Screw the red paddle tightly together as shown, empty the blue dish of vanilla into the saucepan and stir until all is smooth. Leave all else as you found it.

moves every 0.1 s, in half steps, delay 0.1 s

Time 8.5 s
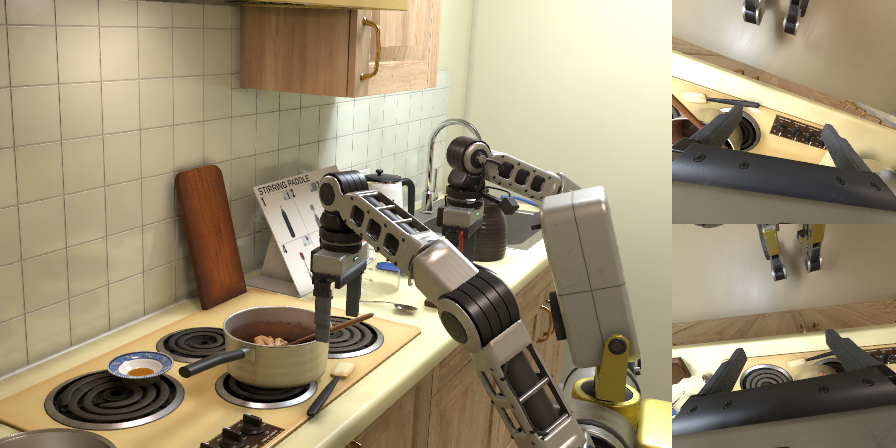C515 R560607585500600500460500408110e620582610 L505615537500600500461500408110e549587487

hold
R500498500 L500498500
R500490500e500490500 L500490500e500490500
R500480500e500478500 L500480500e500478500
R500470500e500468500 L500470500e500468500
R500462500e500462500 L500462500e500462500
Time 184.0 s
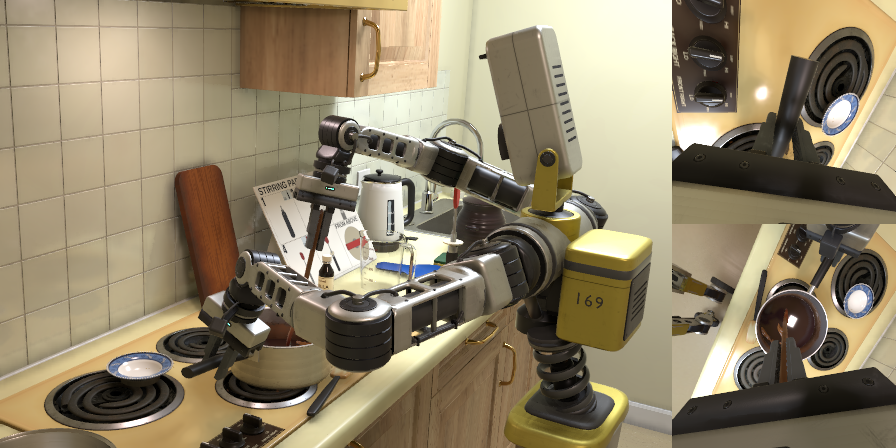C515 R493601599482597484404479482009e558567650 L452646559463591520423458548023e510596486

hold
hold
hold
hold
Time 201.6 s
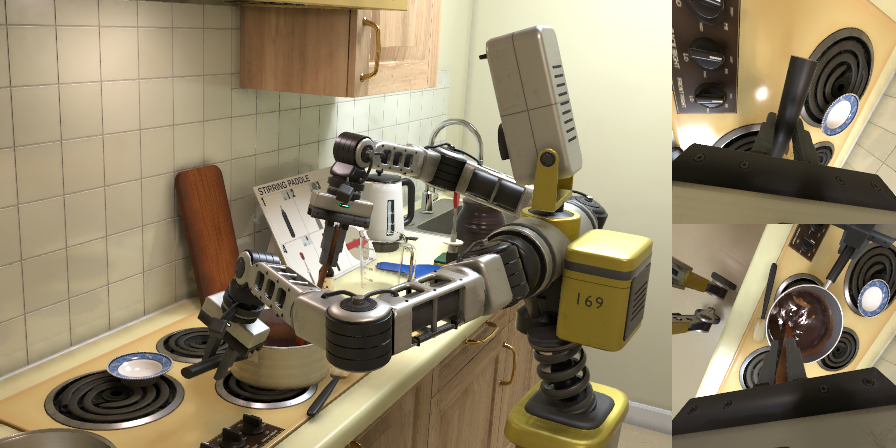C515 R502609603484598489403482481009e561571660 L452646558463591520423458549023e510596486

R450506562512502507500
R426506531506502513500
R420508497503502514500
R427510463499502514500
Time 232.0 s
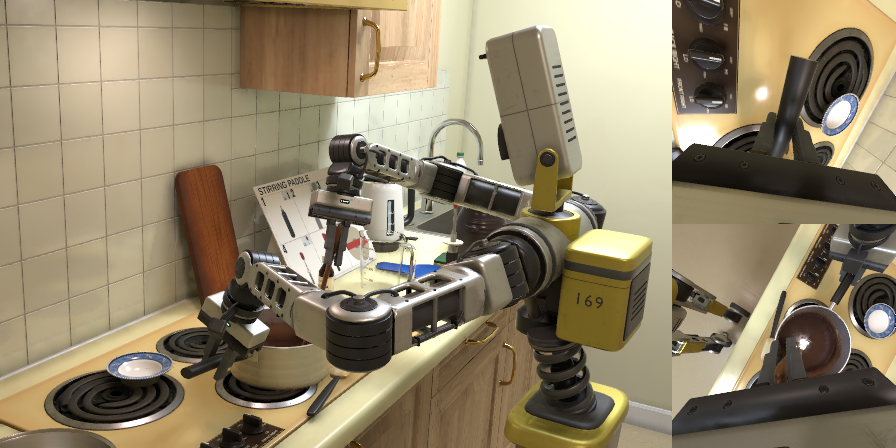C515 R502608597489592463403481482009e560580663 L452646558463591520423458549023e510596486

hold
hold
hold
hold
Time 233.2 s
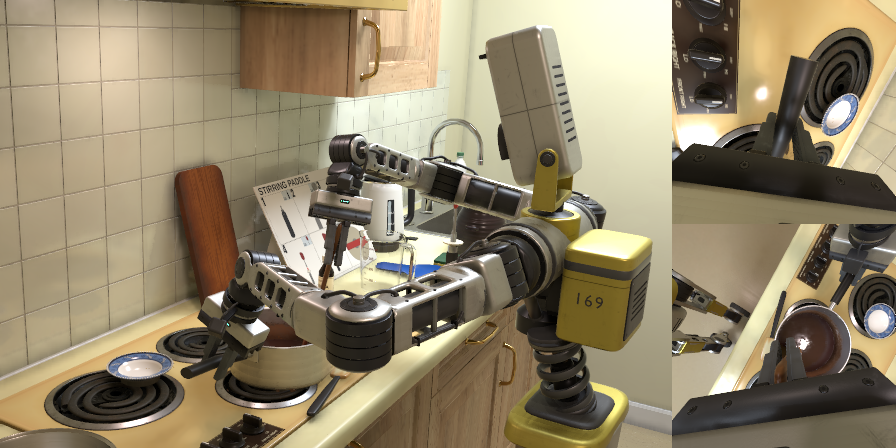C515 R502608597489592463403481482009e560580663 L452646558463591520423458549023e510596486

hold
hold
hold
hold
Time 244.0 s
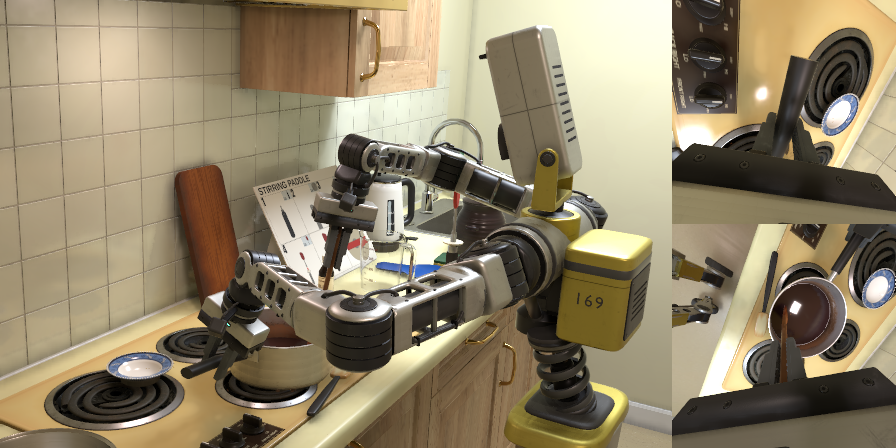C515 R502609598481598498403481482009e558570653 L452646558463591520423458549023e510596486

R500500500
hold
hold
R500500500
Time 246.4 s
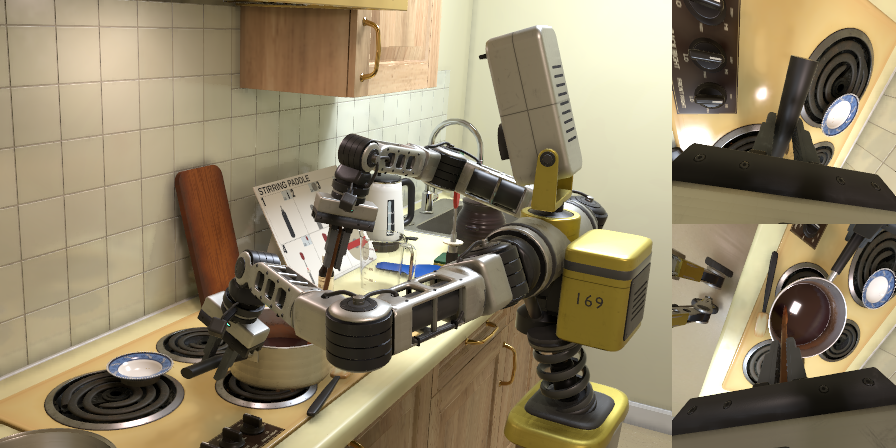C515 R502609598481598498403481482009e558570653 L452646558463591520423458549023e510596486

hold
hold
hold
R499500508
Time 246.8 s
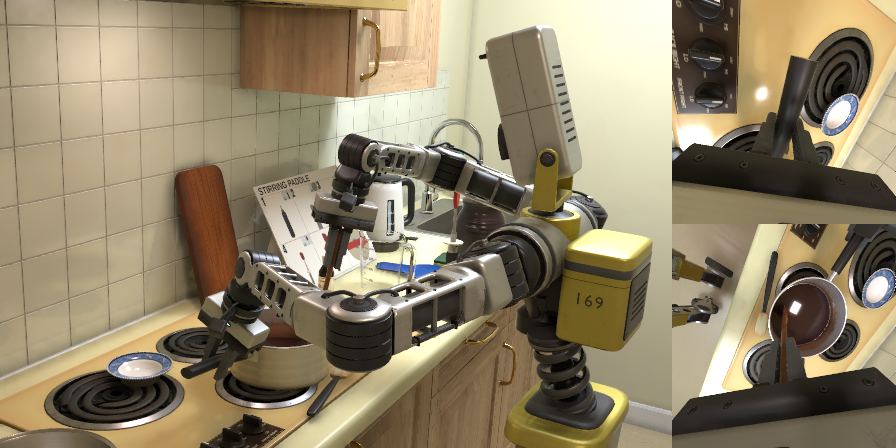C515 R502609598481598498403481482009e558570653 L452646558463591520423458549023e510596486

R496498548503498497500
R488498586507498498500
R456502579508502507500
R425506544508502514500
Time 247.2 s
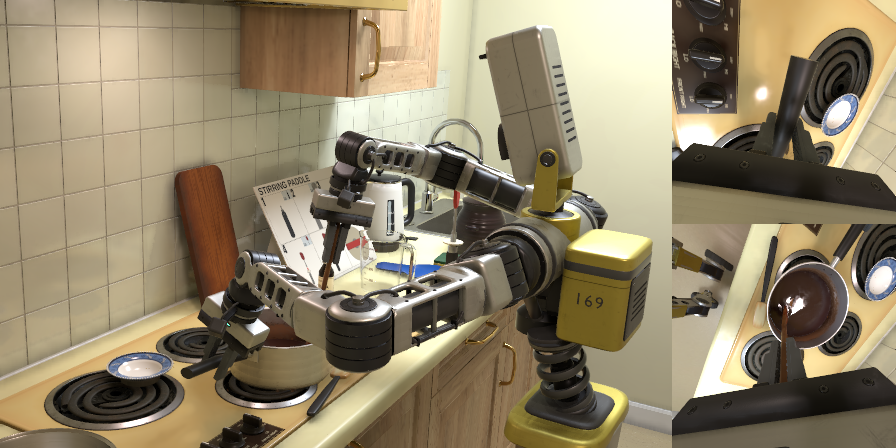C515 R500609610481598501404482481009e560570659 L452646558463591520423458549023e510596486

R413508492500500515500
R423506451492498516500
R460504420486496509500
R499506403481494503500
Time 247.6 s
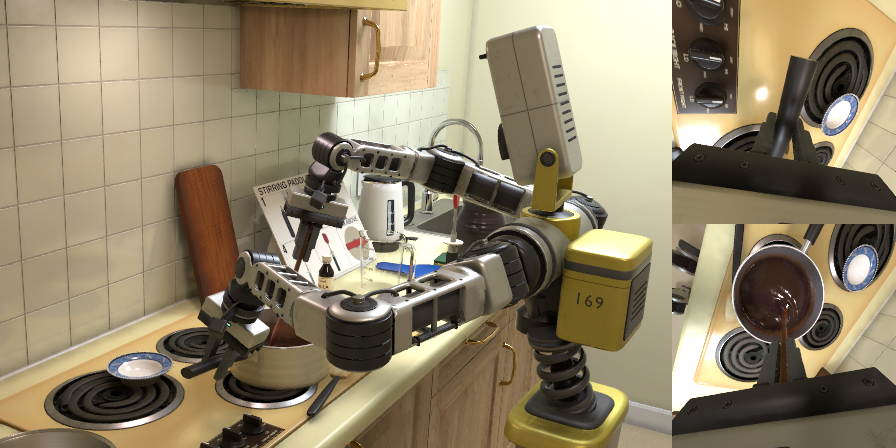C515 R484609607473596501405474482009e556571646 L452645558463591519423459548023e510596486

R546506421483494495500
R579502456486496486500
R591500508495498481500
R579500550506502479500
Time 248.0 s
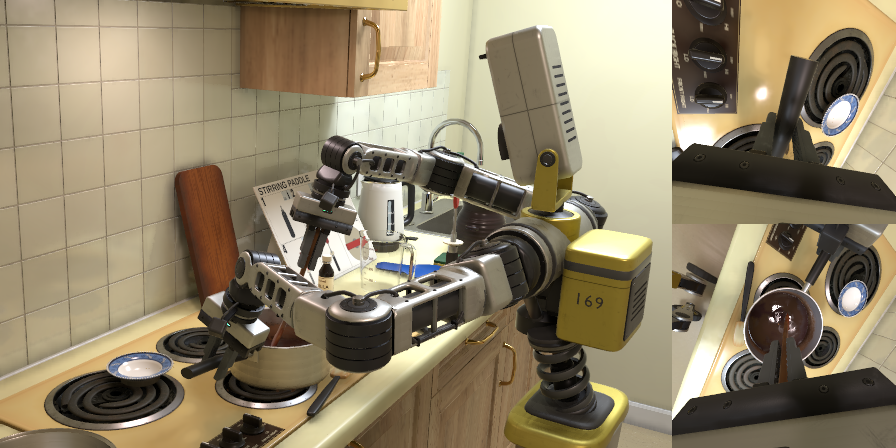C515 R494609595475596492405474481009e558571652 L452646558463591520423458549023e510596486

R539502582515504484500
R495506590518504492500
R447510570516504504500
R416508529508502514500
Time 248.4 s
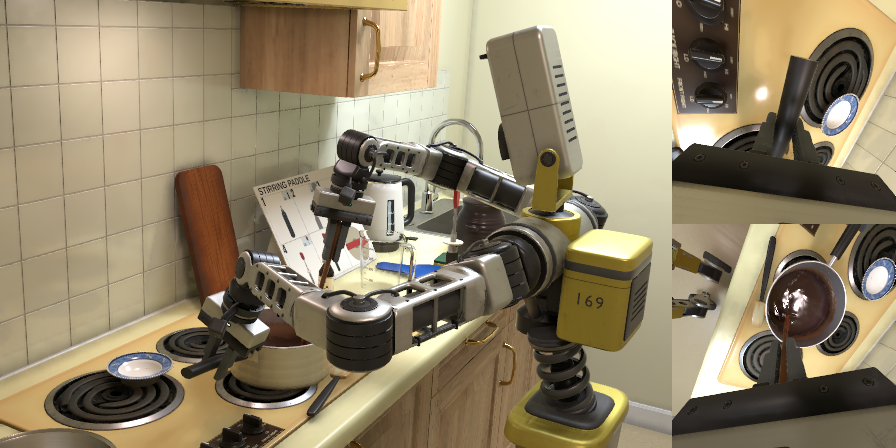C515 R499609611481598501404481481009e560571659 L452646558463591520423458549023e510596486

R416508480498500516500
R432506439490498513500
R473500414486496508500
R520496409484496498500
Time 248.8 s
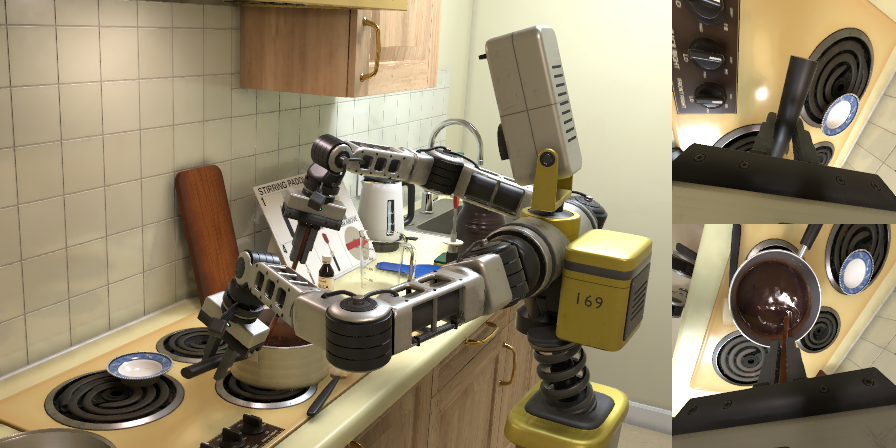C515 R483611605472596499406472482009e556573646 L452646558463591520423458549023e510596486

R564494435487496490500
R587494474493496484500
R589494524503498482500
R571496564511502478500
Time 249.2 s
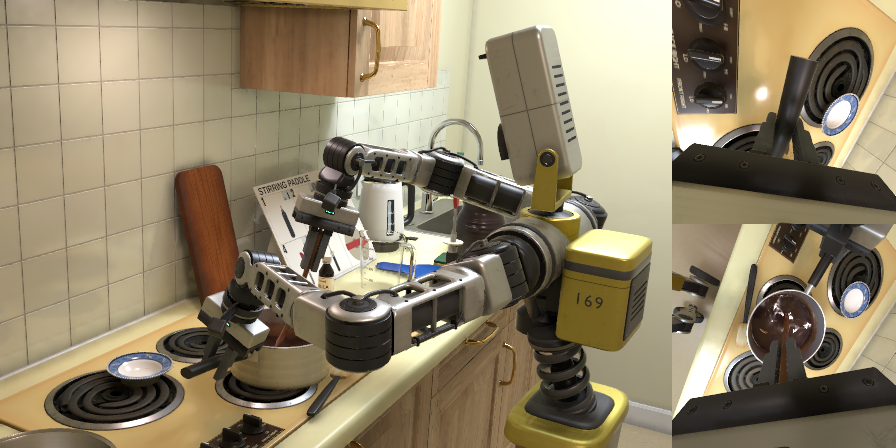C515 R496609595474596492406473481009e558571654 L452646558463591520423458549023e510596486

R529502584514504482500
R477506586516504493500
R434510560513504505500
R408510522508502514500
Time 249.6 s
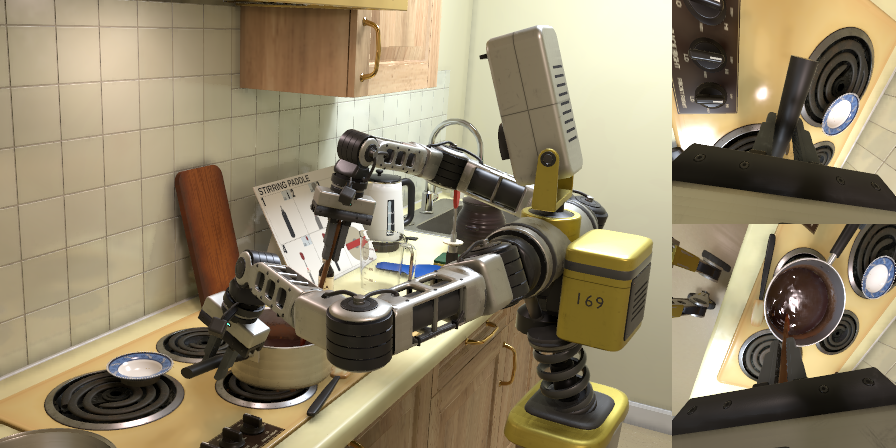C515 R498609612480598501404480481009e560571658 L452646558463591520423458549023e510596486

R413510470498500516500
R434508431490498515500
R484502414485496505500
R531496415486494497500
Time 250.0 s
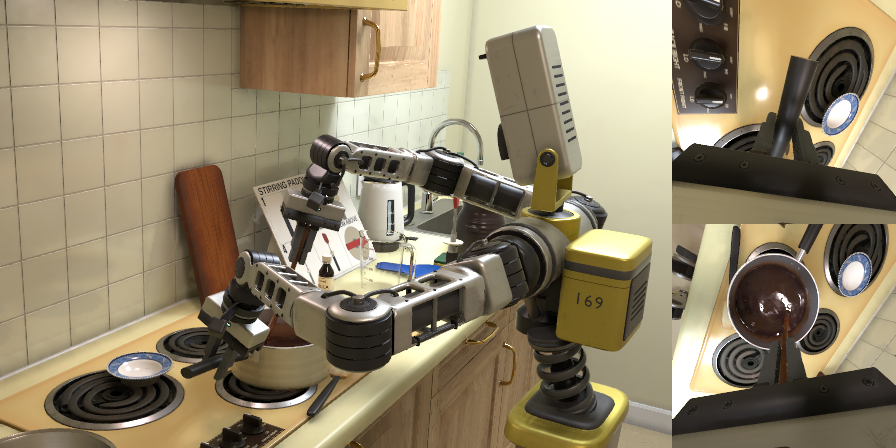C515 R483611604472596497406472482009e556573646 L452646558463591520423459549023e510596486

R568494447491496490500
R589492487498498484500
R579492539506500485500
R553496574513502490500
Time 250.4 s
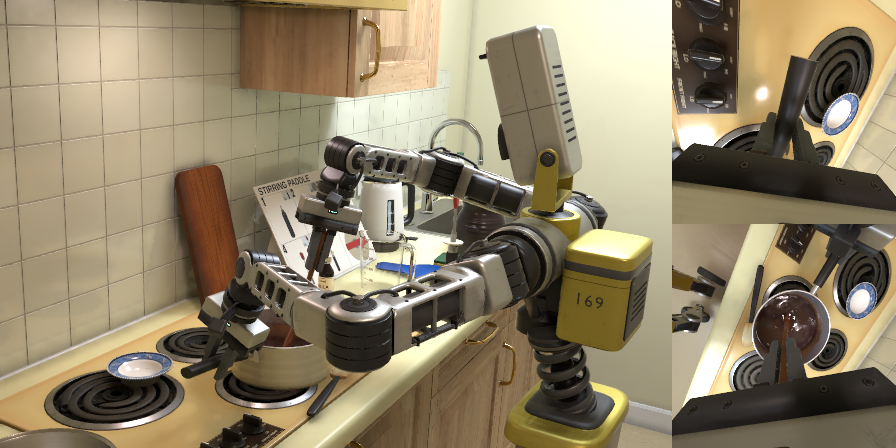C515 R498609596479597492404478481009e558572654 L452646558463591520423459549023e510596486

R506500590517504496500
R464506587520506499500
R426514553515506506500
R403516512508504514500
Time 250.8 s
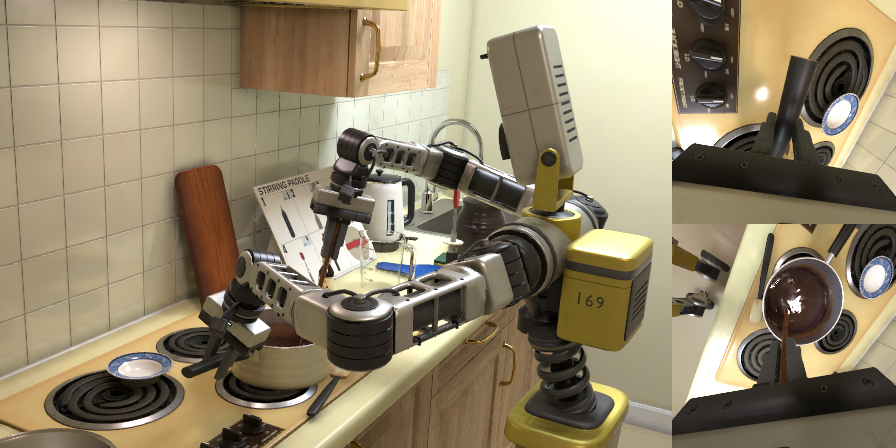C515 R497608612479598500404480481009e560571658 L452646558463591519423459549023e510596486

R414516462498500516500
R441514425488496515500
R490510410484494507500
R535506417482494497500
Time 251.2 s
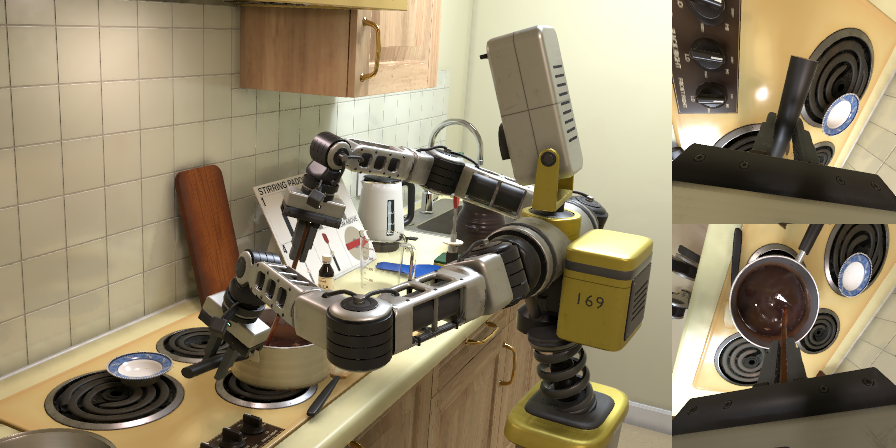C515 R484609603472596498406473482009e556572645 L452646558463591519423459549023e510596486

R574502454485496488500
R590496501497498481500
R573494550508500486500
R540496578514502491500
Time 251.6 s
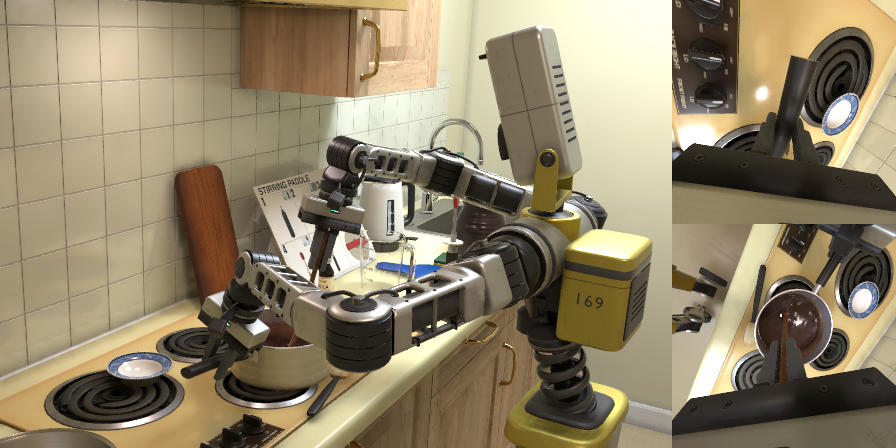C515 R499609597480598493404479481009e558572655 L452646558463591520423458549023e510596486

R492500587515504500500
R449502575514504508500
R417506536508502514500
R406508493502500518500
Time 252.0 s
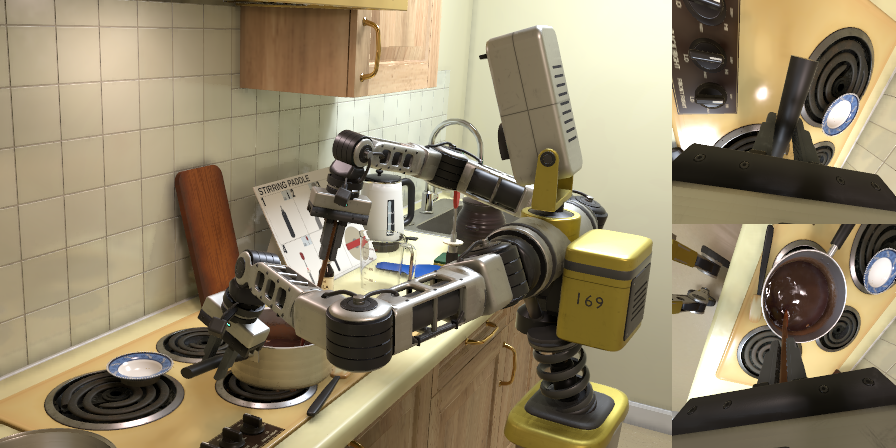C515 R496609613479598502404480482009e559571657 L452646558463591520423459549023e510596486

R427508446493498517500
R458508415487496512500
R506508408482494502500
R549506423481494493500
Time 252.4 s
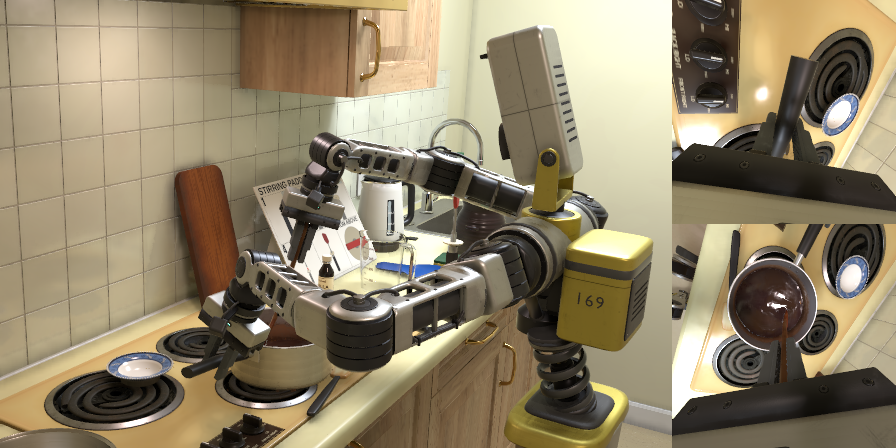C515 R484609602472596499406473482009e555572645 L452646558463591519423459549023e510596486

R582502466488496487500
R594498511497498481500e514506557
R571498555507502481500
R534502584514504486500
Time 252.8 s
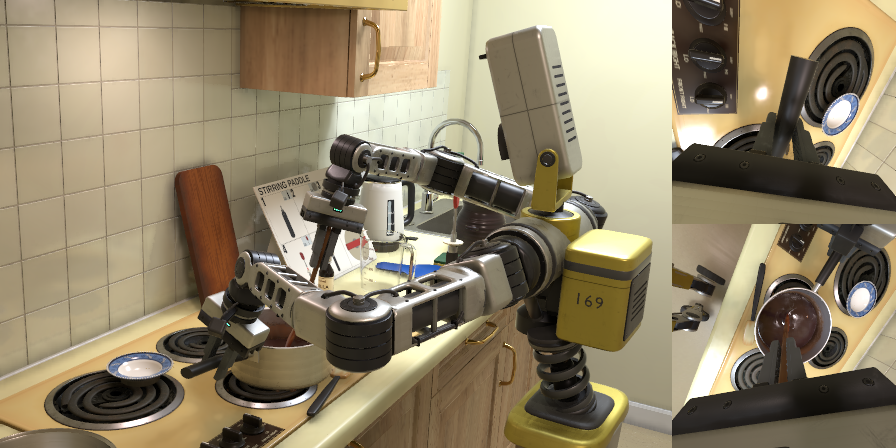C515 R500609598478597493405477481009e558572656 L452646558463591520423458549023e510596486

R484506586516504498500
R442506567514504508500
R414508522508502514500
R411508476498498516500
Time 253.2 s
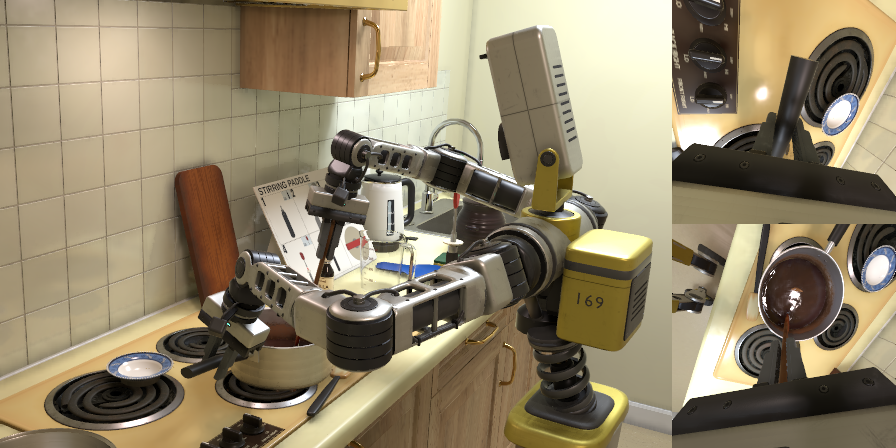C515 R494609613478598502404479482009e559572656 L452646558463591520423458549023e510596486

R439506436490498513500
R477502411486496508500
R525496413486496499500
R565492437487496489500
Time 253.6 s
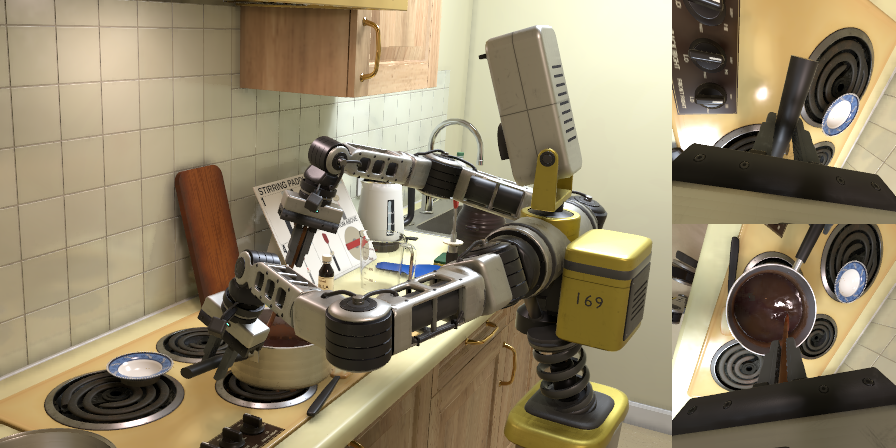C515 R484611599472596495406471482009e555574646 L452646558463591520423459549023e510596486

R588492485495498485500
R586492523502500484500
R556496526505500487500
hold
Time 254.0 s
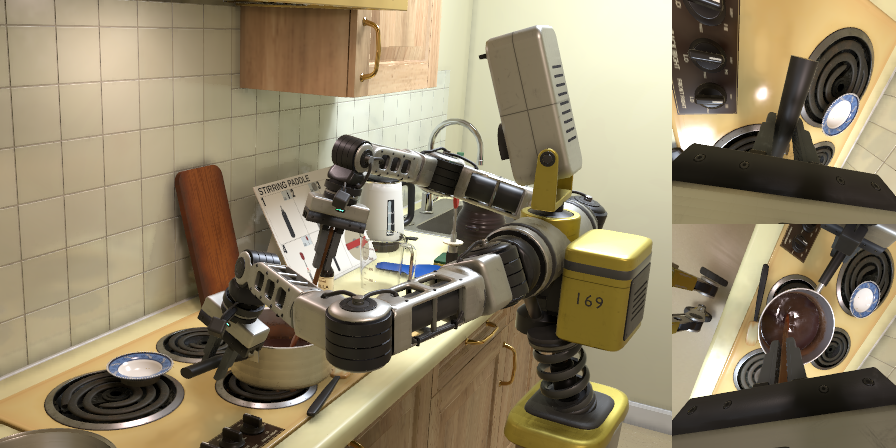C515 R500609597477597492405476481009e558573656 L452646558463591520423459549023e510596486

R510504502
hold
hold
hold
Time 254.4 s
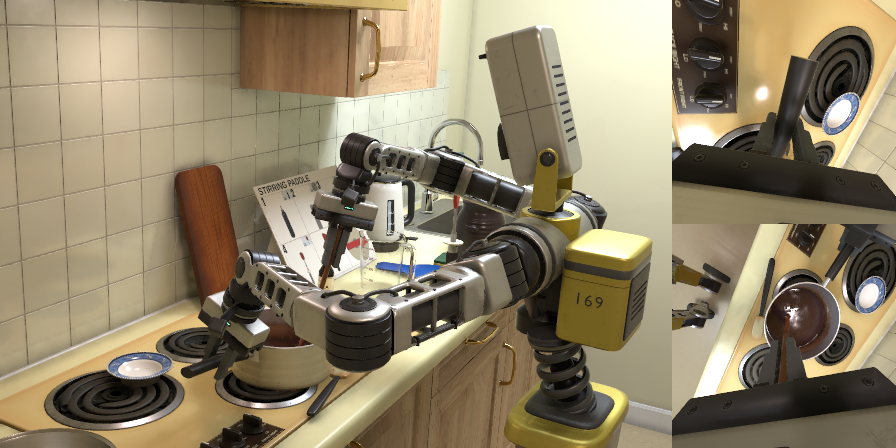C515 R501609598478597493405477481009e558573656 L452646558463591520424459549023e510596486

hold
hold
hold
hold
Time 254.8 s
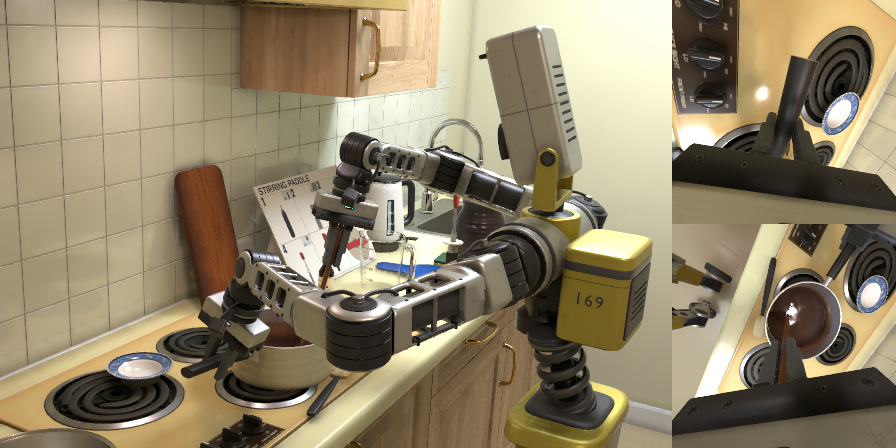C515 R502608598480598493404479481009e558572655 L452646558463591520424459549023e510596486

hold
hold
hold
hold
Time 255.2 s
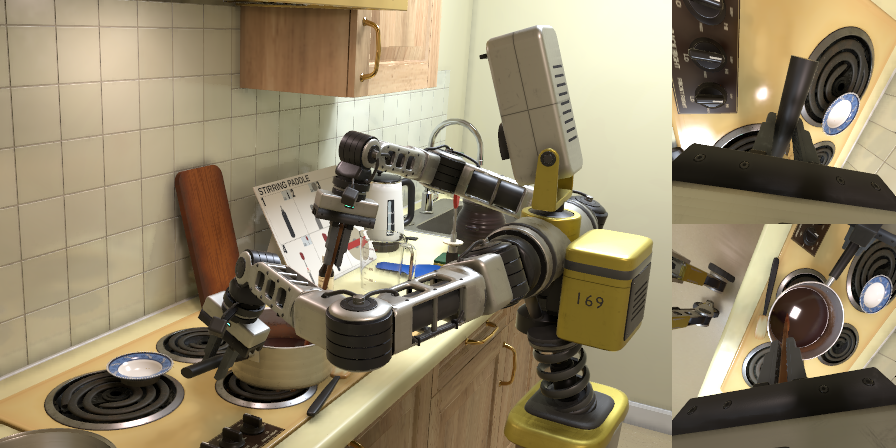C515 R502608598481598494404480481009e558572655 L452646558463591520423459549023e510596486

hold
hold
hold
hold
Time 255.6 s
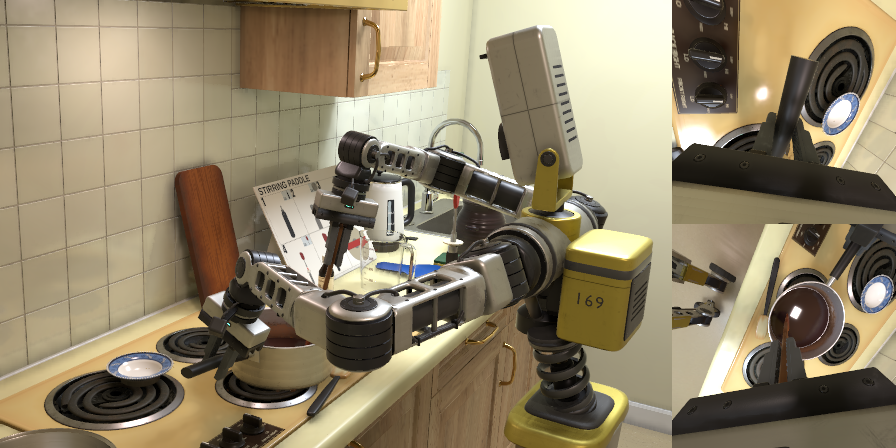C515 R502608598482598494404481481009e558572654 L452646558463591520423459549023e510596486

hold
hold
hold
hold
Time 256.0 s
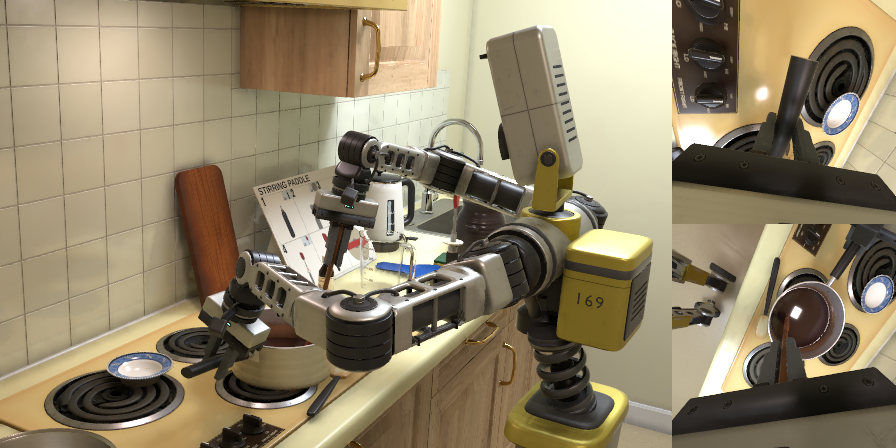C515 R502608598482598494404481481009e558572654 L452646558463591520423459549023e510596486

hold
hold
hold
hold
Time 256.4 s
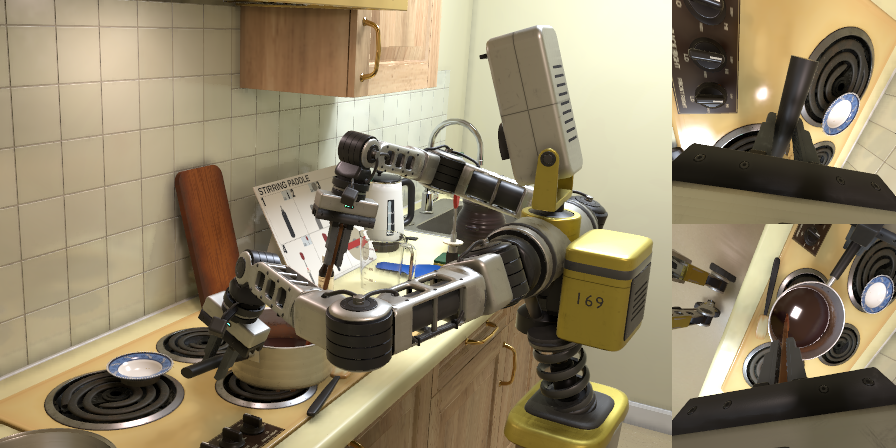C515 R502608598482598494404481481009e558572654 L452646558463591520423459549023e510596486

hold
hold
hold
hold
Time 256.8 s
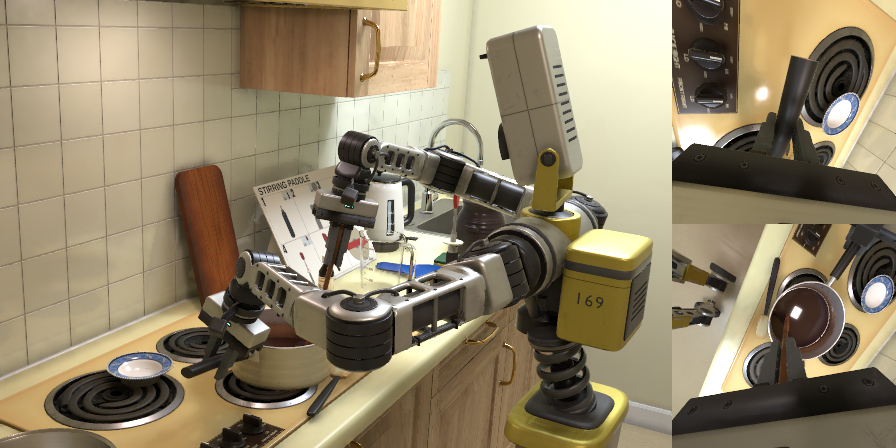C515 R502608598482598494404481481009e558572654 L452646558463591520423459549023e510596486

hold
hold
hold
hold
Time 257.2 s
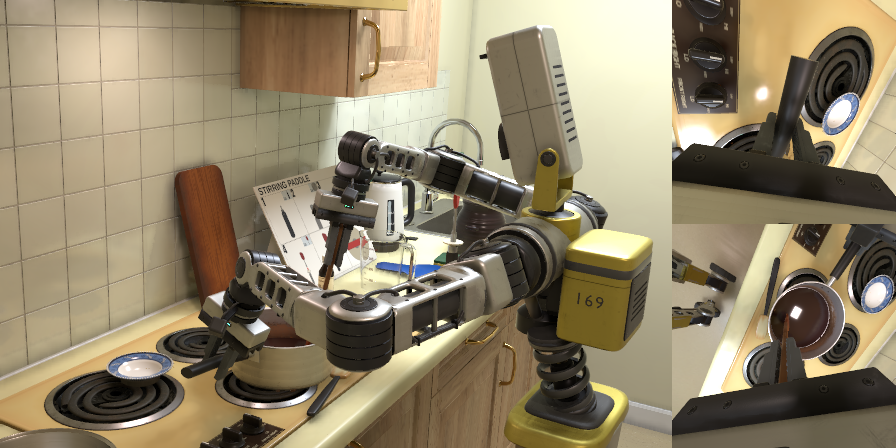C515 R502608598482598494404481481009e558572654 L452646558463591520423459549023e510596486

hold
hold
hold
hold
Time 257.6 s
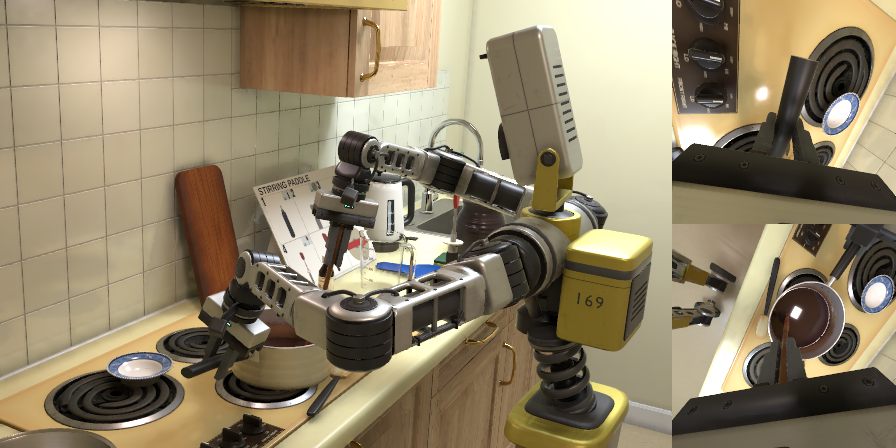C515 R502608598482598494404481481009e558572654 L452646558463591520423459549023e510596486

hold
hold
hold
hold
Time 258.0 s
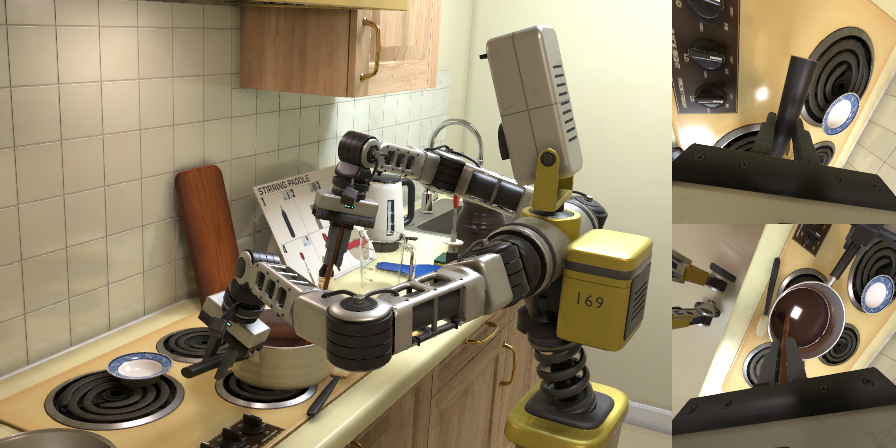C515 R502608598482598494404481481009e558572654 L452646558463591520423459549023e510596486

hold
hold
hold
hold
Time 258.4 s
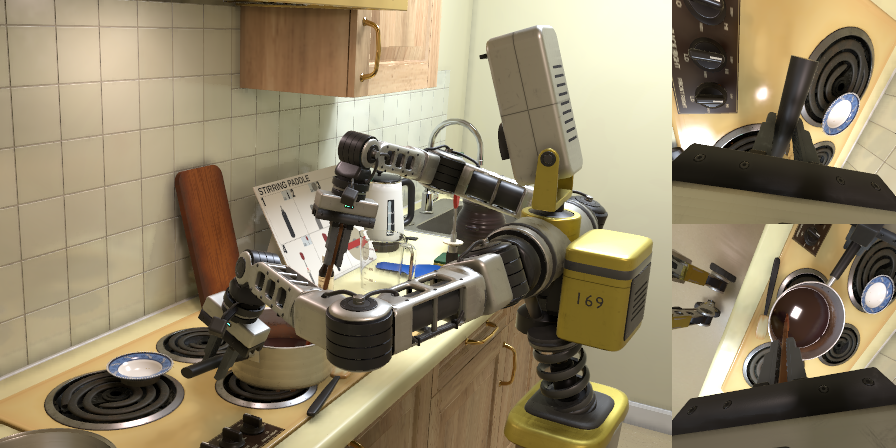C515 R502608598482598494404481481009e558572654 L452646558463591520423459549023e510596486

hold
hold
hold
hold
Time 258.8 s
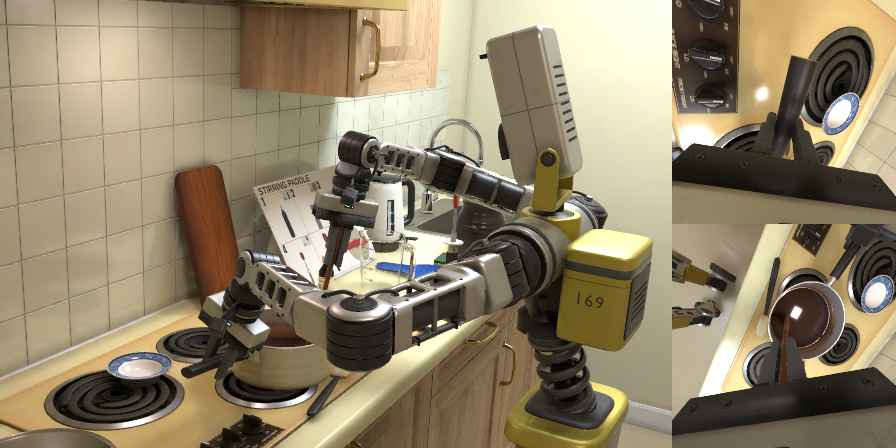C515 R502608598482598494404481481009e558572654 L452646558463591520423459549023e510596486

R497506529501500498500
R495506558503502499500
R483508564506502500500
R469508552512502502500
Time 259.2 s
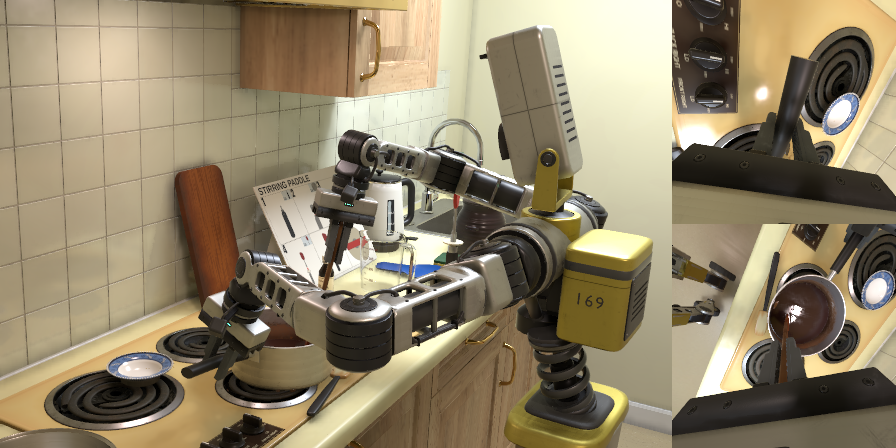C515 R502608605481598493404480481009e560573660 L452646558463591520423459549023e510596486

R452508535512502507500
R441510520509502510500
R439510498502502511500
R444506478496500509500
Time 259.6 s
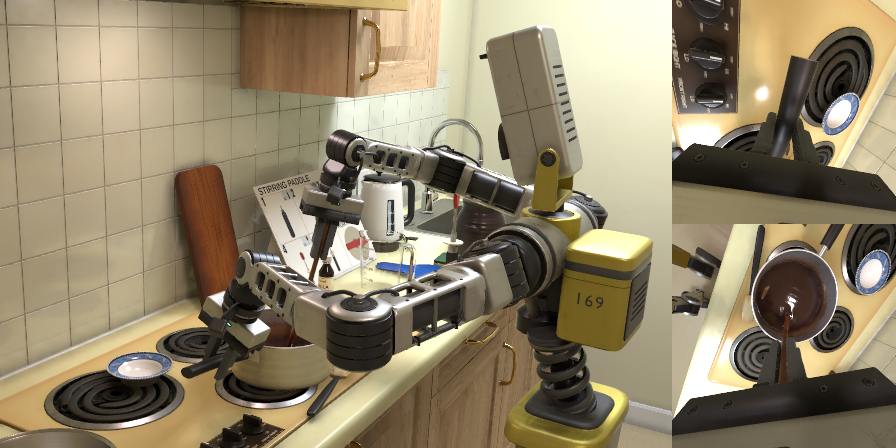C515 R492610611477597499404477481009e558573656 L452646558463591520423459549023e510596486

R460502461493498508500
R477502450492498505500
R497500447490498503500
R516498448490498498500
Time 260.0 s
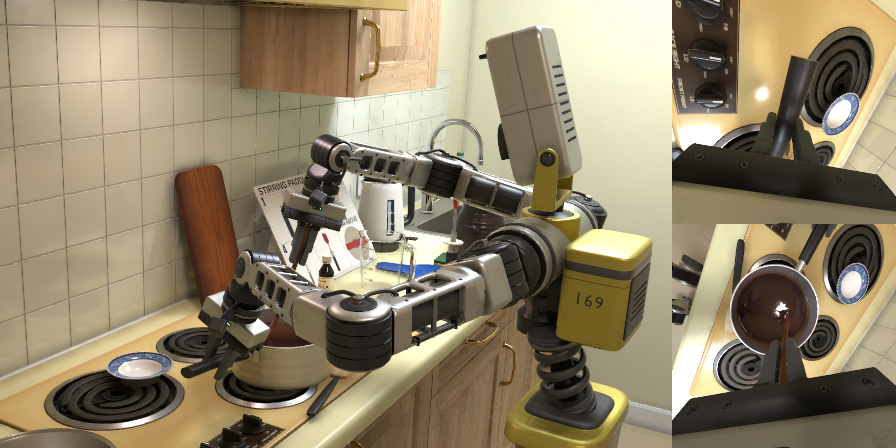C515 R485610603473596494406472482009e556574648 L452646558463591520423459549023e510596486

R535498460493498495500
R549496474495498492500
R553496495498498489500
R553496512502498488500
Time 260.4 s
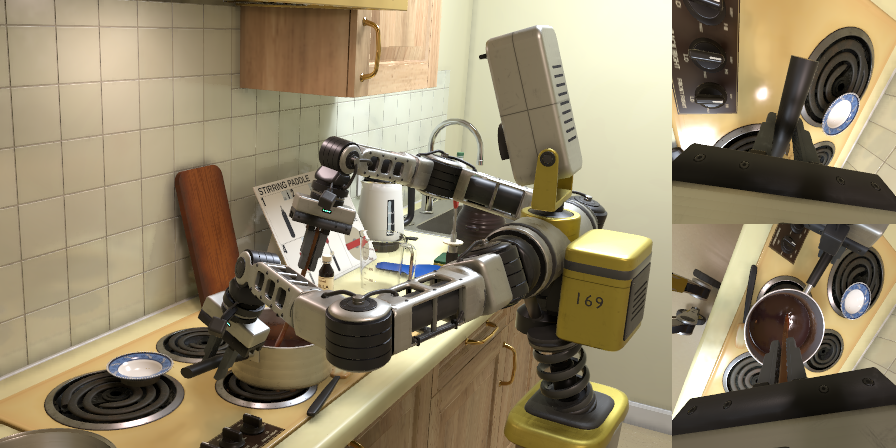C515 R493610595477597488405475482009e556574651 L452646558463591520423459549023e510596486

R546496531505500491500
R536498544508502490500
R518500552513504490500
R500502554514504491500
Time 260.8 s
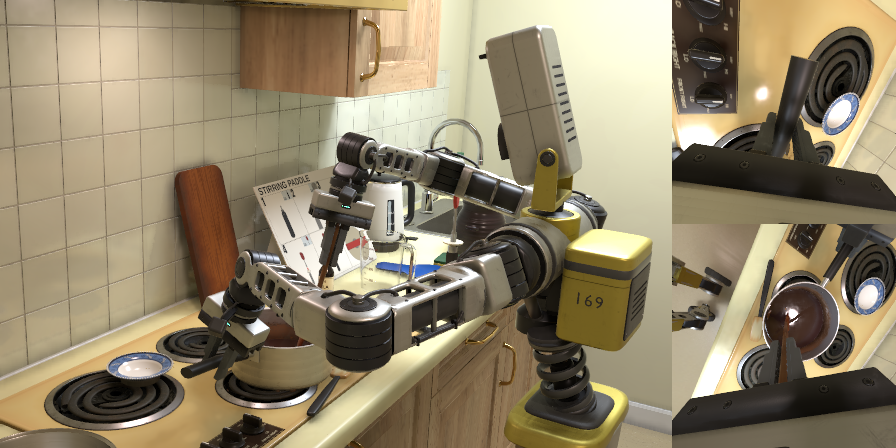C515 R501608602479597491404477481009e560573659 L452646558463591520423459549023e510596486

R480506550513502494500
R460508542512502502500
R446510524508502507500
R439510502505502510500
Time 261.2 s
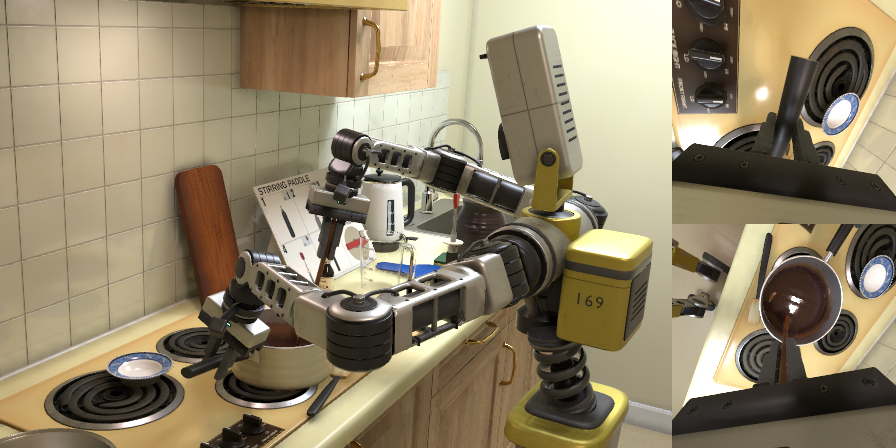C515 R496609611479598498404479481009e559573658 L452646558463591520423459549023e510596486

R443506480498500510500
R454502463495498509500
R473502453492498505500
R491502447490498503500
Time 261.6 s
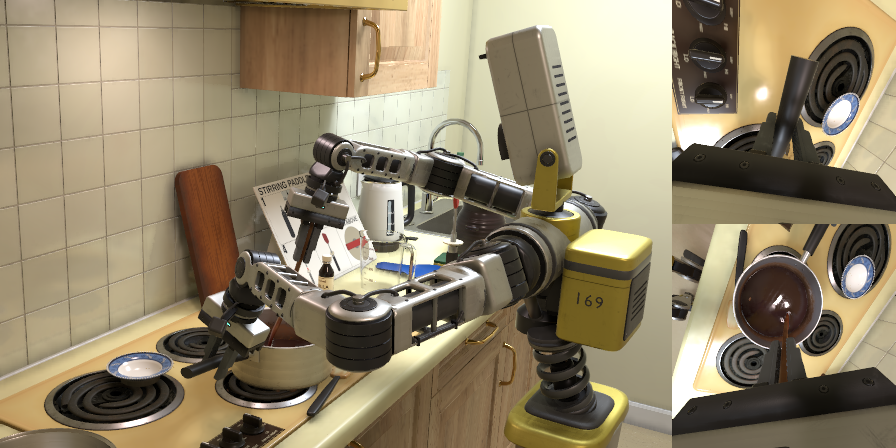C515 R485610606474596496405473481009e556574650 L452646558463591520423459549023e510596486

R511500449492498499500
R530498456493498495500
R545494473494498493500
R554494489497498492500
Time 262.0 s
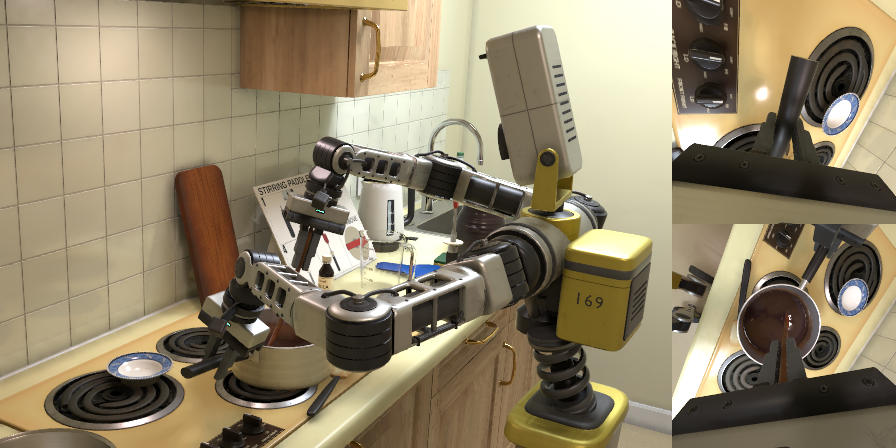C515 R489610596475596490405474482009e556574649 L452646558463591520423459549023e510596486

R555496508500500489500
R550496526504500489500
R538498541508502490500
R525500553512502492500e509502525
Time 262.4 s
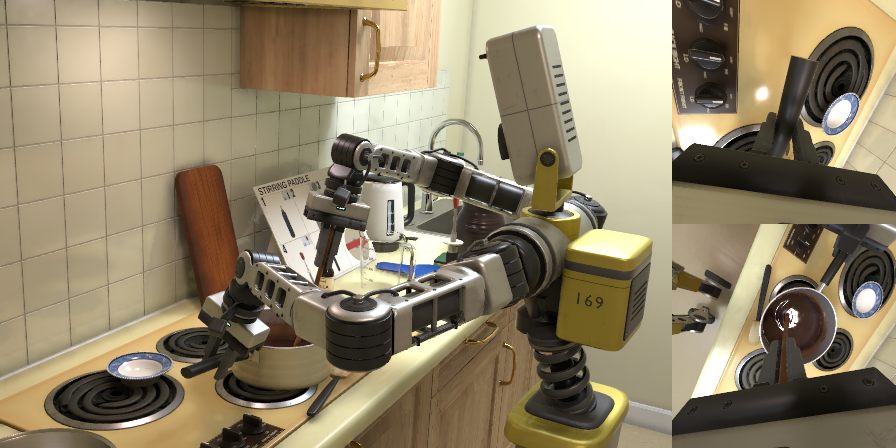C515 R500609599479597489405477481009e559574657 L452646558463591520423459549023e510596486

R503502557514502491500e506502513
R486504552514504492500
R466508543511504498500
R450510528509502504500
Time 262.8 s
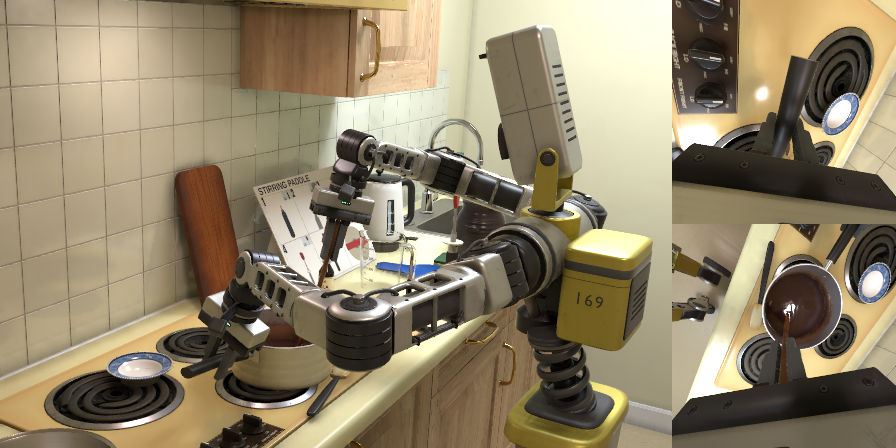C515 R499608609480598496404479481009e560574660 L452646558463591520423459549023e510596486

R441510507505502508500
R441508486500500511500
R453504467495498509500
R466502455493498508500
